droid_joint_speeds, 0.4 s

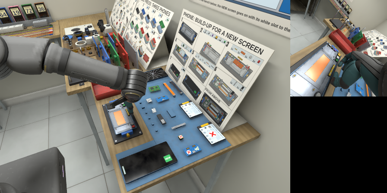R joints 111 -47 117 105 86 71 -116, 437 238 37, 1 -2 -100, 8 100 -2, 11, tips 14 23 91, 15 56 92, 5 36 63. Torso joints 477. Base. Camera 336 -221 508, 26 70 -66, 92 -39 -5

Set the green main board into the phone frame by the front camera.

[0.02, -0.01, 0.01, -0.01, 0.01, 0.02, 0.00, 0.87, 0.000, 0.000, 0.000, 0.000, 0.000, 0.000, 0.000, 0.000, 0.000, 0.000, 0.000, 0.000, 0.000]
